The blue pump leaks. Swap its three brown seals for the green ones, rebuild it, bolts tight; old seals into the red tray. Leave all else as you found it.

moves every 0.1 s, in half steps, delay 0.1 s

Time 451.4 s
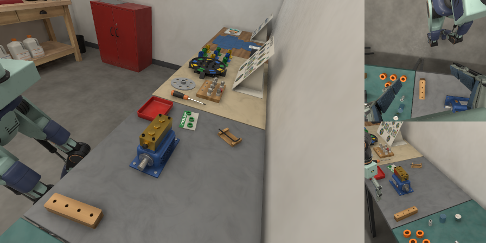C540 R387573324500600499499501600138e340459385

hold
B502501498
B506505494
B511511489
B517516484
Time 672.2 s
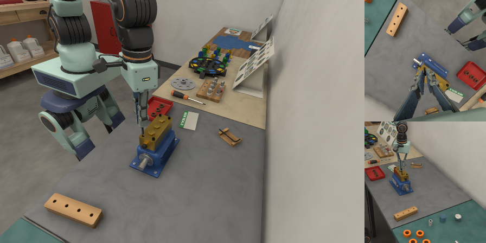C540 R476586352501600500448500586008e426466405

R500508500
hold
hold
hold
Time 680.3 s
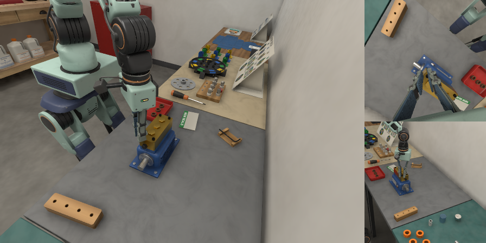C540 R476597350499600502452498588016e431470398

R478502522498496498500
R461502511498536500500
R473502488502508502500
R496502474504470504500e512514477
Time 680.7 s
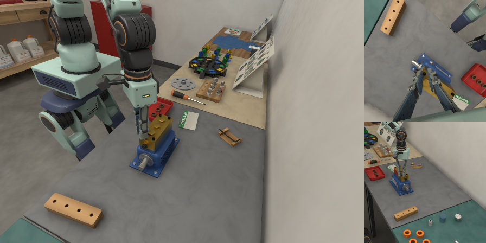C540 R476597352501600498452502588016e429468401

R522502478502496502500e527516484
R540500495500538500500
R533500512498524498500
R526496524498490496500
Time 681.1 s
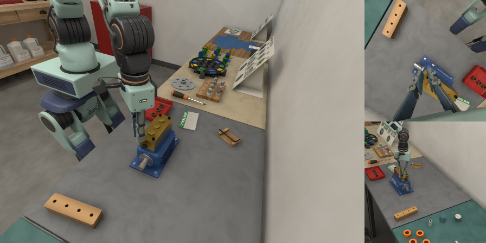C540 R475597349498600501453498588015e432470398

R524482524500484494500
R528466524502492494523
R534460520502490496500
R537472513502480498500
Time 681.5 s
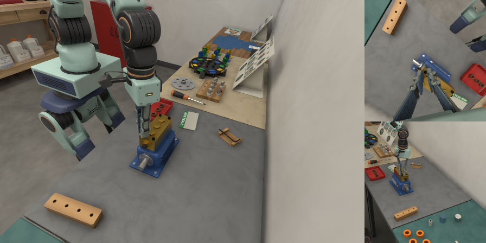C540 R478593352499600500447500585014e430469402

R566486521500464498500
R591496536500450500500
R605504541500440500500
R607510540500438500500
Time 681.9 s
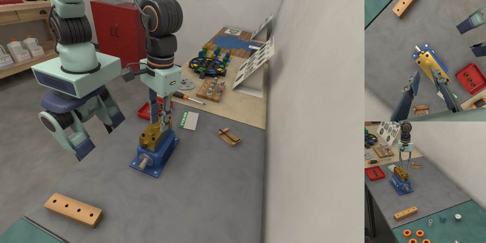C540 R489589356500600500431500572036e434470402

R605522541500440498500
R605534541500442498500
R603544539502442498500
R601548537502444498500
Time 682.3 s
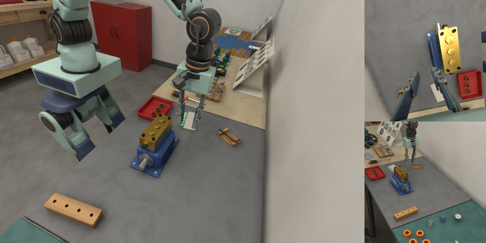C540 R515594366499600500404499528036e447478398

R601550537500444498500
R601552539500444498500
R601552539500444496500
R597550535500444496500
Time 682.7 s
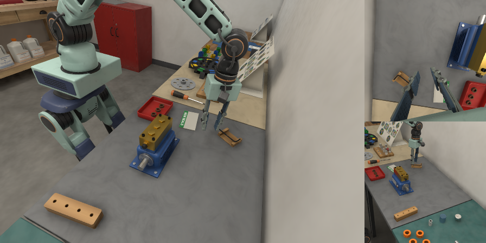C540 R538605375499600500401499486036e463494394

R593548533500448498500
R586546530500452498500
R566540523500464498500
R539530513500478496500
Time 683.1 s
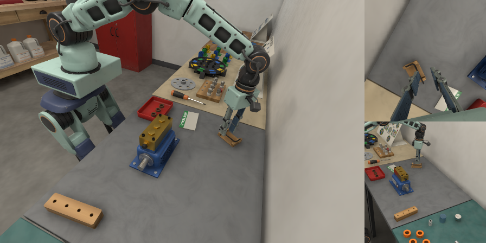C540 R555614381499600500412499452036e477514396

R518514505500490496500
hold
hold
hold
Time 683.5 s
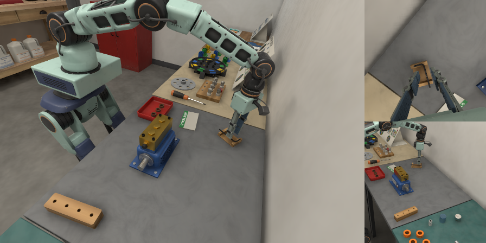C540 R563620384500600500421500439036e481521397

hold
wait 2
R500500498
hold
hold
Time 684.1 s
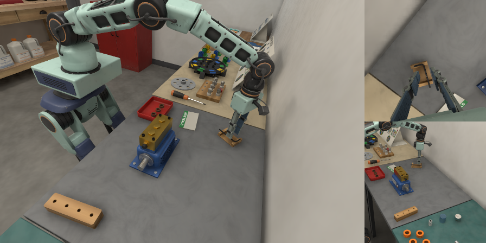C540 R563619384500600500420500439036e481521397

hold
R500518500500500500490
R500534500
R500542500
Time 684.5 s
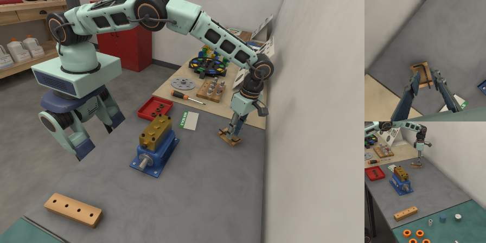C540 R563622384500600500420500439029e481522397

R502534502
R500518502
R500506500
hold
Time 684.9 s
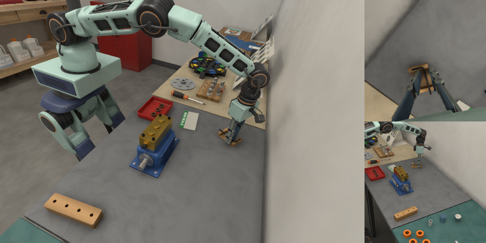C540 R563628384500600500420500439026e482526397

R500500500500502500474
hold
R500500500500500500500
hold
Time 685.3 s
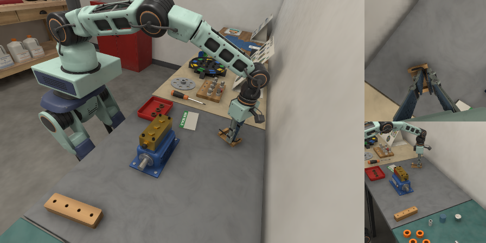C540 R563628384500600500420500440008e482525397

hold
hold
hold
hold
R500480500
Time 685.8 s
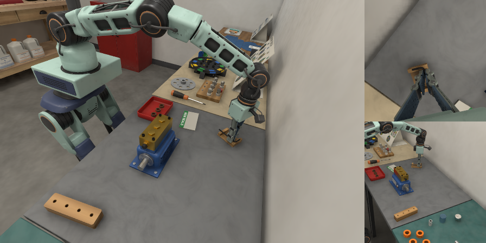C540 R563628384500600500420500440004e482526397

R498460500
R486450499500504500500
R470452498500510502500
R450452496500516502500
